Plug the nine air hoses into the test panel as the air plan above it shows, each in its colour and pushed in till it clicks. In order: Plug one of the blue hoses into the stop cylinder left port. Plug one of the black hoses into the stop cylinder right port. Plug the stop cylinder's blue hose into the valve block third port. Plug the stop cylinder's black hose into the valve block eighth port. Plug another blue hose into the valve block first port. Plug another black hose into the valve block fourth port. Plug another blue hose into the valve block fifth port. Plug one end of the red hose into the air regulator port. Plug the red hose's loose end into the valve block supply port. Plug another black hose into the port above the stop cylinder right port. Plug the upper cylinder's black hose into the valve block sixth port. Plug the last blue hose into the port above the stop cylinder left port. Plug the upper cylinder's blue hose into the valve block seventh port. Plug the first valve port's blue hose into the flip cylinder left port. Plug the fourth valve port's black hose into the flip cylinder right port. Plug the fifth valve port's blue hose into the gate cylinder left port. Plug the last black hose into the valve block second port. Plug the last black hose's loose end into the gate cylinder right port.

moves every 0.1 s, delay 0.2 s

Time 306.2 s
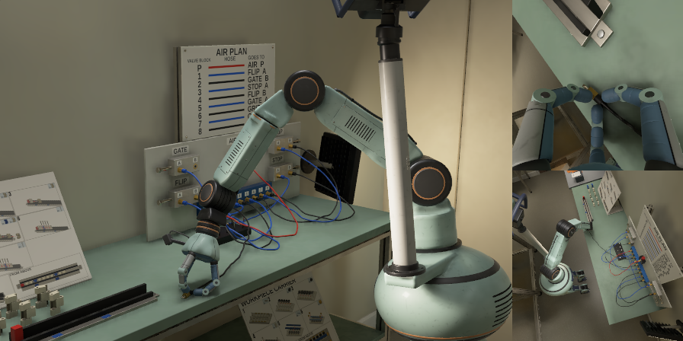C513 R462669638474585453541553574016t500483633i514507633m486507632e531548671

Ri499501500m504499500
Rt500502499i497500498m503500498
R501500499t500504498i495500497m504500497
R501494500
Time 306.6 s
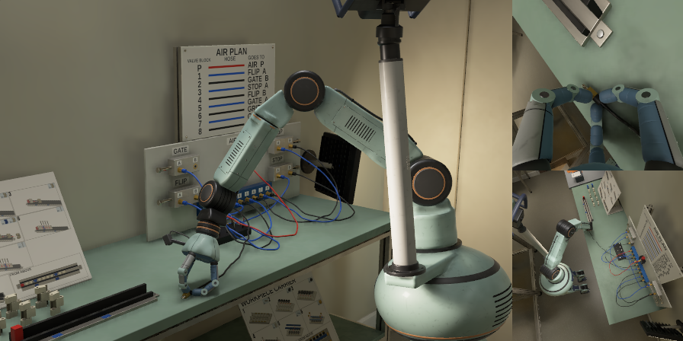C513 R462669639474585454540553574013t500483632i512505633m488505633e531549671

R502487502t500502499i495499497
R502481505t500501500i494498497m505499497
R502481505i494498496m506498496
R502484504t500502499i493497495m507498496
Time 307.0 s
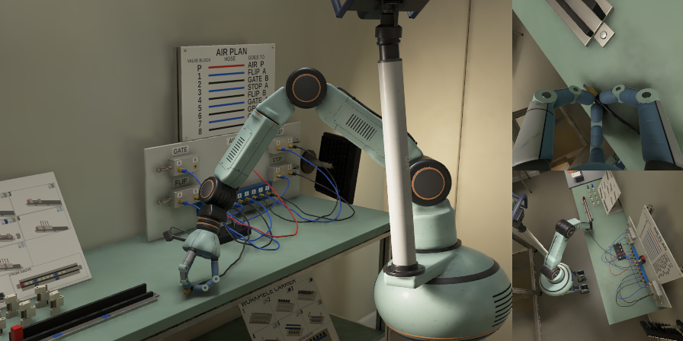C513 R462665639474585453540553574011t500486630i512505632m488505632e533547672

R502491503i492497495
Rt500503499m508497495
R500499500t500502499i491497494m509497495
Rt500503498i490496493m510497494
